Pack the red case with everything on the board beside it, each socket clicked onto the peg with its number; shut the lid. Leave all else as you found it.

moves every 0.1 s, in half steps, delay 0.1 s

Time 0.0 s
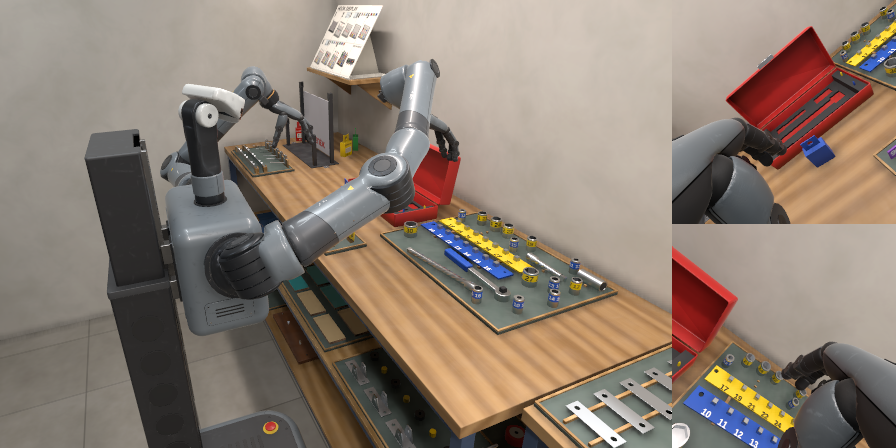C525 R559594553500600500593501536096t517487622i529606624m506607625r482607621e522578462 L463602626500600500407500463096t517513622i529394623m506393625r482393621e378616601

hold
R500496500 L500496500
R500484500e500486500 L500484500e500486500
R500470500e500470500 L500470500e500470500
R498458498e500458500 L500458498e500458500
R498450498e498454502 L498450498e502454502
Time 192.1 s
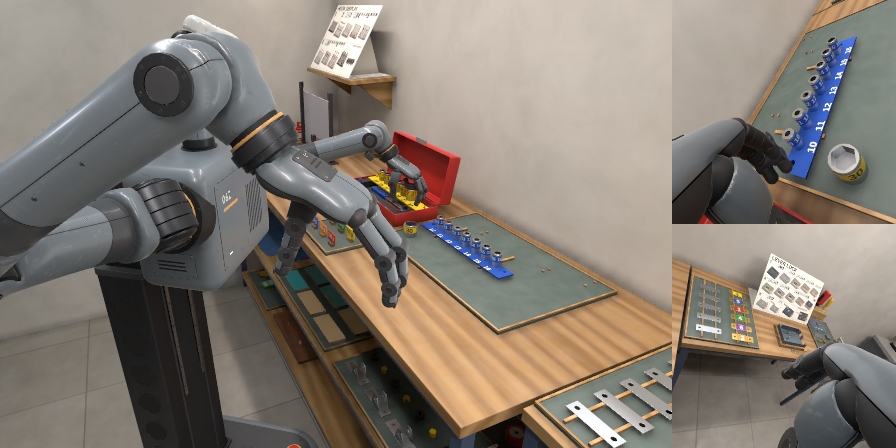C525 R497563356500600500597500475096t517487622i529606623m506607625r482607621e399560357 L551640586499600500405500532051t517487624i527420625m506420625r487460566e442612595

L502508436498524500500
L500506466498514500500
hold
L500500498
hold
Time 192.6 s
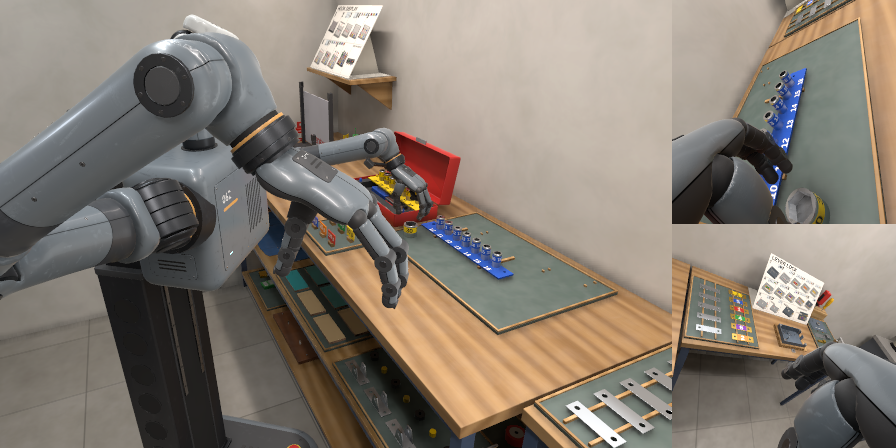C525 R497563357500600500597500475096t517487622i529606623m506607625r482607621e399560357 L551642571499600499414500550051t517487624i527420625m506420625r487460566e445612595

L500504500
L500522502
L500540502t500497500i500503500m500503500
L500548504502500498500t500495500i500505500m500505500
L500548504t500495500m500505500
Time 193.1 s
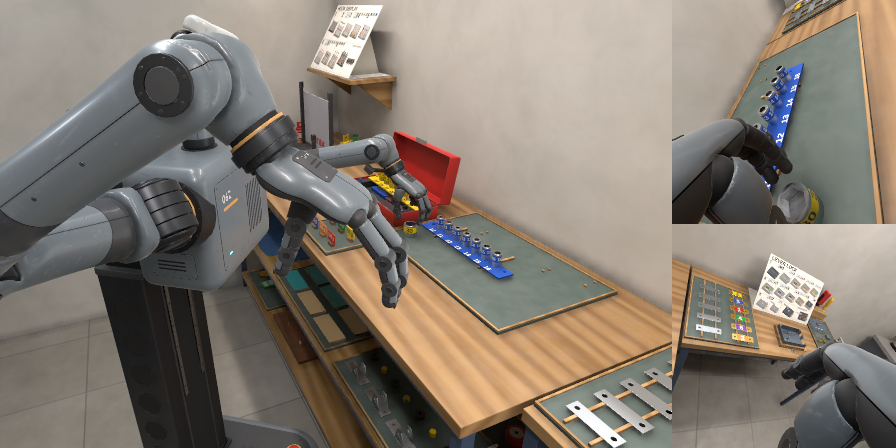C525 R497563357500600500597500475096t517487622i529606623m506607625r482607621e399560357 L551649571500600500414500550046t517485624i526422625m506422625r487460566e444614594

L500530502t500495500i500505500m500505500
L500510500500498500500t500496500i500505500m500501500
Lt500496500i500505500m500499500
Lt500496500i500499500
Lt500496500
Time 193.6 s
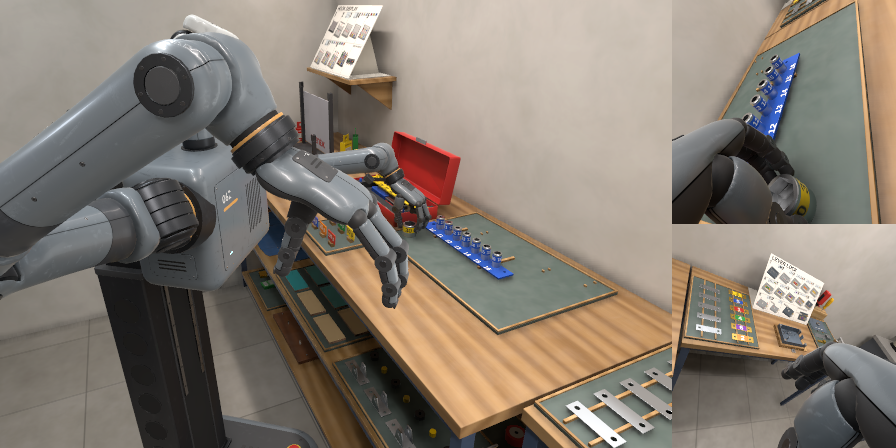C525 R497563356500600500597500475096t517487622i529606623m506607625r482607621e399560357 L551653572500600500413500550037t517479624i526428625m506424625r487460566e443615594

Lt501491498i500505499m500506499
Lt502474492i499516497m500514496r500500498
L500496498t504463485i498522494m500519493r500500497
L500478498t504463485
L502454502t505462484i498523494m500520493r500500497
L504430514500498500500t506458480i498525492m500522491r500500497
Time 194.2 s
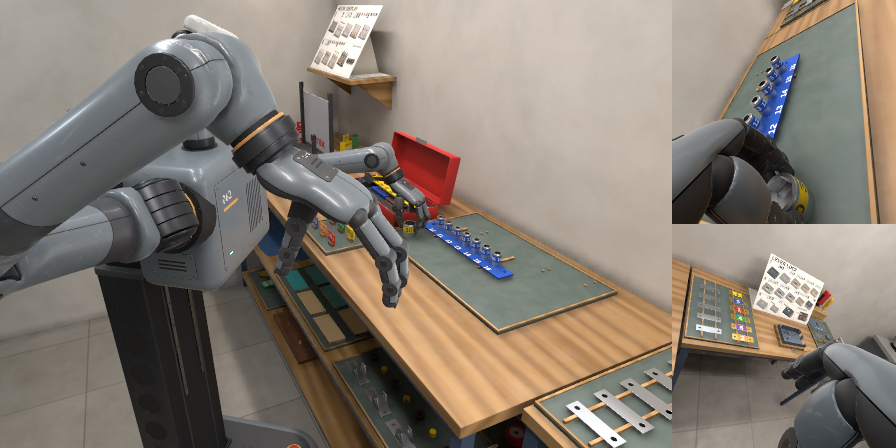C525 R497563357500600500597500475096t517487622i529606623m506607625r482607621e399560357 L551650571500600500413500550031t516475623i526428624m506427624r487460564e444614594

L508418528500492500500t507454476i498528490m500525490r500500497
L518436558500474500500t508451473i498529489m500526489r500500497
L526462584500456500500
L528482600500448500500r500499497
L530490606500448500500e512486506
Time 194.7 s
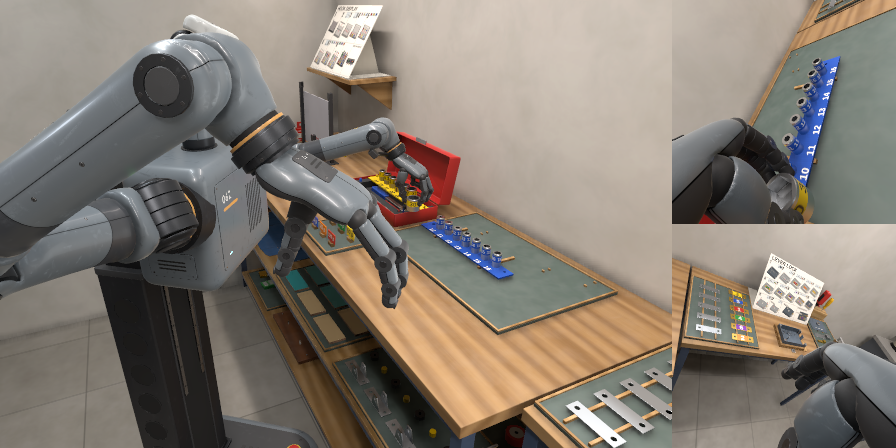C525 R497563356500600500597500475096t517487622i529606623m506607625r482607621e399560357 L555636583500600499406500533030t515474623i526428625m506427624r487460559e447611596

L530492604500450500500e518482508
L528492594500454500500t510452473r500499499
L524494574500464498500
L516496552500474498500
L508496526502486500500
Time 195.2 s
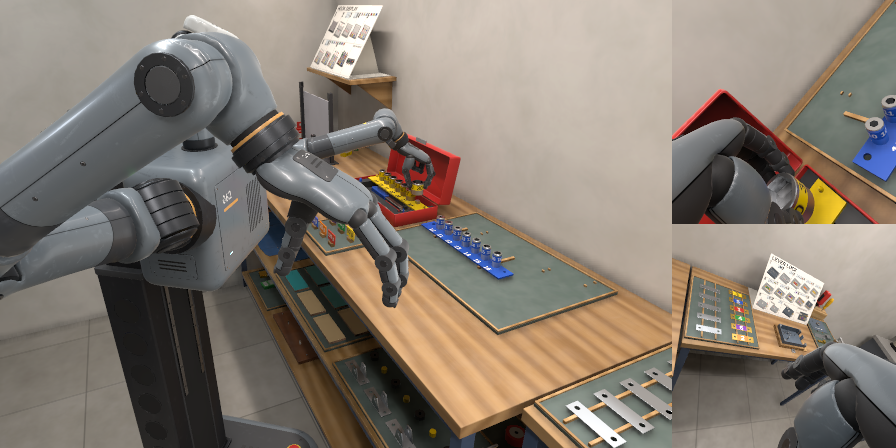C525 R497563357500600500597500475096t517487622i529606623m506607625r482607621e399560357 L562634609500600498400499490030t515474623i526428625m506427624r487458557e452608597

hold
hold
hold
hold
hold
L500500500
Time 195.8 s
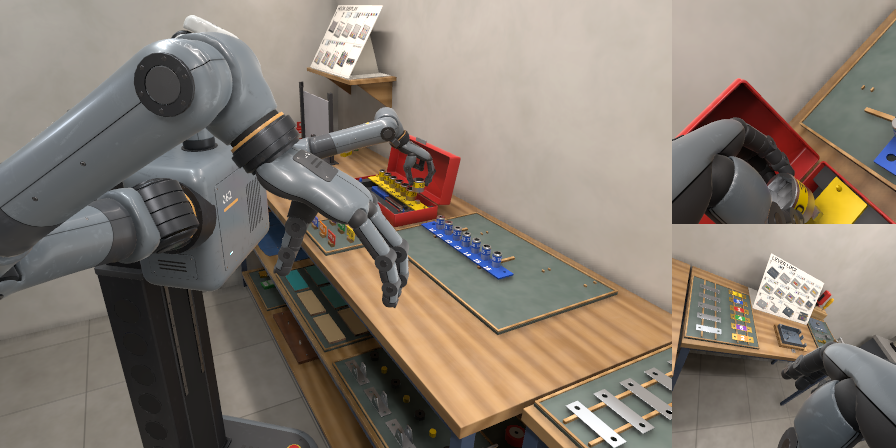C525 R497563357500600500597500475096t517487622i529606623m506607625r482607621e399560357 L563634612500600499401499484030t516474623i526428625m506427624r487458557e453607598

L500502500
hold
hold
hold
L500506500500498498500
L500520500498496498500
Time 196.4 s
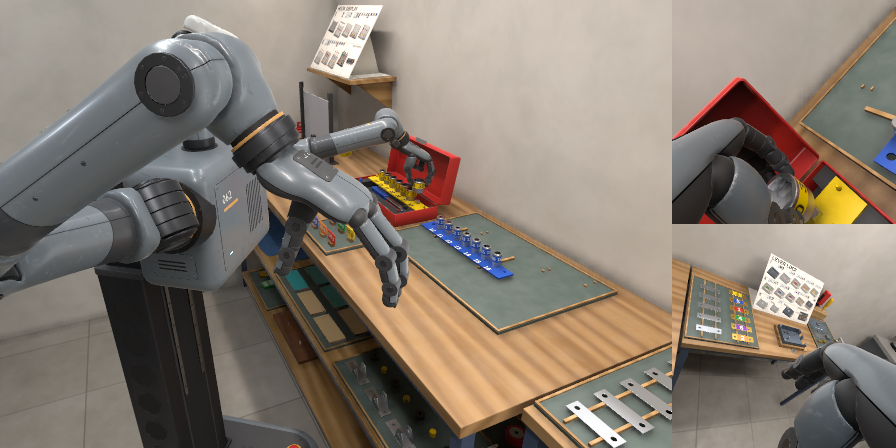C525 R497563357500600500597500475096t517487622i529606623m506607625r482607621e399560357 L563634612500600499401499484030t516474623i526428625m506427624r487458557e453607598

L500532498498494498500
L500534498
L500532500
L500530500
L500528500t510452474i498530489r500499500
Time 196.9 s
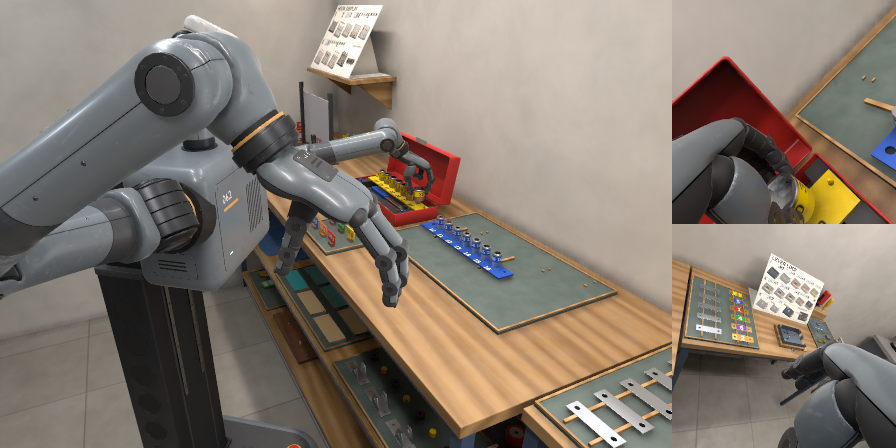C525 R497563357500600500597500475096t517487622i529606623m506607625r482607621e399560357 L563642612501600498402501481030t516474623i526428625m506427624r487458557e451611596

L500532500
L500532502
L500538502
L500542502t507451473i498529489
L502542502
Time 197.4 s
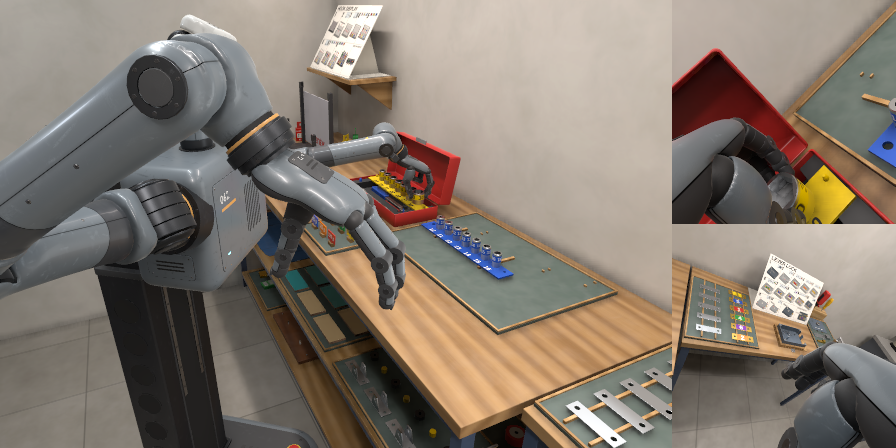C525 R496563356500600500597500475096t517487622i529606623m506607625r482607621e399560357 L563644612503600499402502481030t517475623i526429625m506428624r486457557e451612596

R506498506 L502536502
L500536502
hold
hold
hold
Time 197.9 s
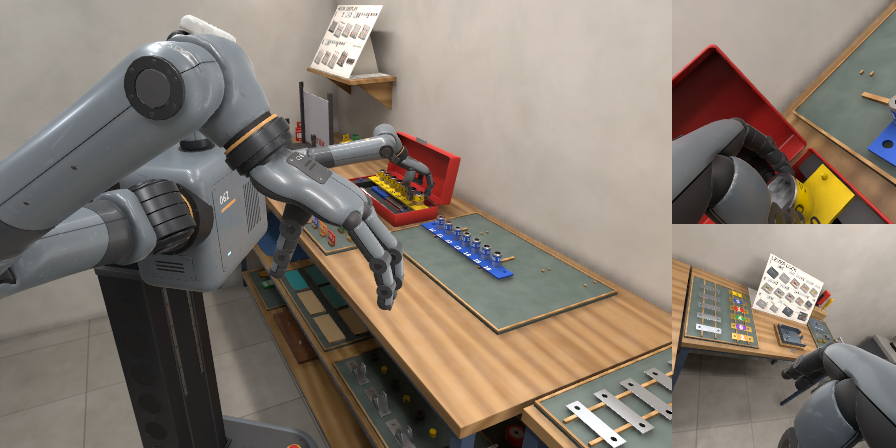C525 R496563356500600500597500475096t517487622i529606623m506607625r482607621e399560357 L563645612502600499402502481030t516475623i526429624m506428624r486457557e451612596

hold
hold
hold
L500520502
L500508502t505461483i498522493m500519493
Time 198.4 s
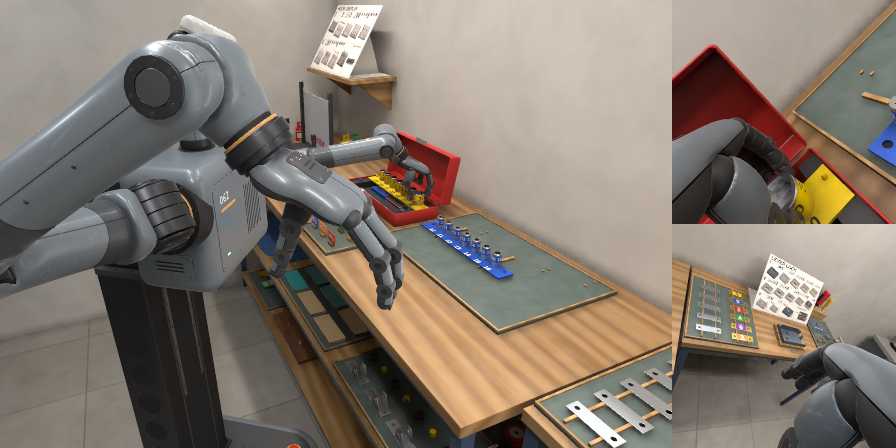C525 R496563356500600500597500475096t517487622i529606623m506607625r482607621e399560357 L563645612502600499402502481030t516475623i526429624m506428624r486457557e451612596

L500504502498500502500t501486496i499508498m500507498
R504500502 Lt500501500i500499500m500499500
R502500500
Lt500501500i500498500m500498500
Lt500501500i500498500m500498500
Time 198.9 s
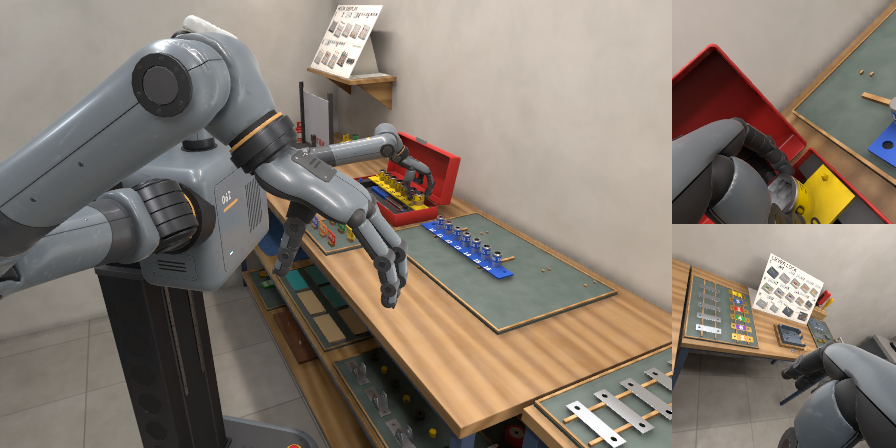C525 R497563356500600500597500475096t517487622i529606623m506607625r482607621e399560357 L563645612501600498402501481035t516478623i526427624m506426624r486457557e451612596

Lt500505500i501494500m500495500r500501501
Lt501510500i501493500m500492500r500501505
Lt501507500i500495500m500494500r500503506
Lt501503500i500499500m500499500r500502506
Li500501500m500502500r500501505
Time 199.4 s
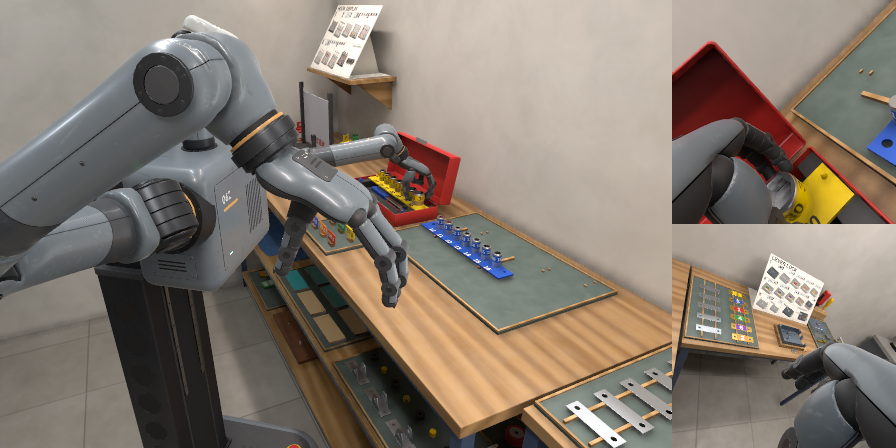C525 R497563356500600500597500475096t517487622i529606623m506607625r482607621e399560357 L563646612501600498402501481050t517486623i527420625m506418624r487460562e451612596

Lm500503500
L500496500t500499500i500501500r500500502
L498476500r500500501
L496452492t500497500i500503500m500502500
L498442460500496500500t500495500i500505500m500504500
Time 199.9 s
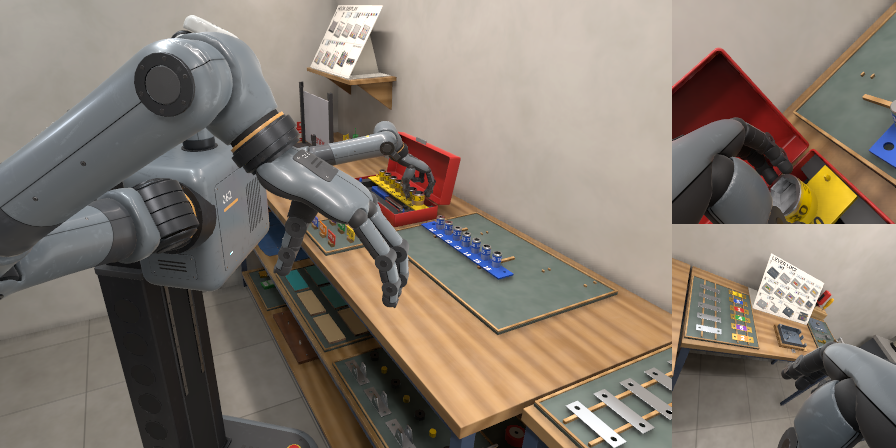C525 R497563357500600500597500475096t517487622i529606623m506607625r482607621e399560357 L563642612501600498402501481047t517485623i526421625m506421624r487460566e451611596

L500446424502494502500m500504500
L506470396502492502500t500496500i500505500m500504500
L512496380500490502500t500497500m500504500
L524510374500490502500t500497500
L538512378500490502500t500491499i500505499m500504499r500500499
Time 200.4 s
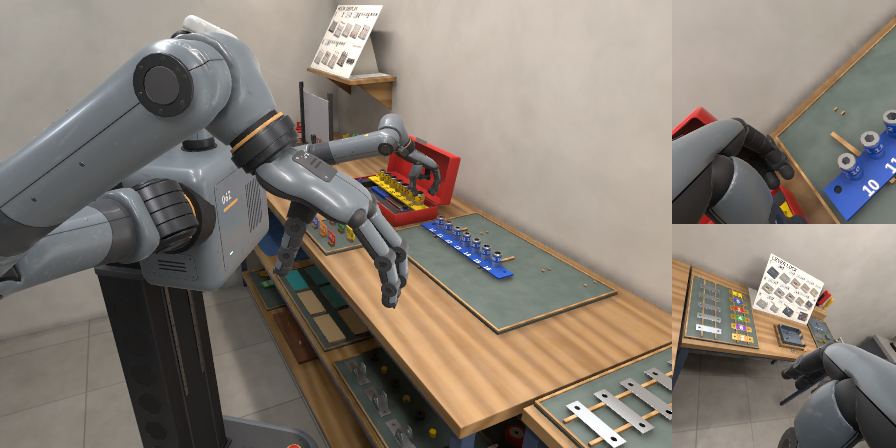C525 R497563356500600500597500475096t517487622i529606623m506607625r482607621e399560357 L565634588500600499404500474035t517479623i526428625m506428624r487460566e453610597

L550512382500490502500t500500501i500501500m500501500r500500501
L560512388500488502500t500495500i500503500m500503500r500499500
L564510394498488500500t500503501i500498501m500499501r500500501
L564510402498488500500
L554508422498492500500i500498500
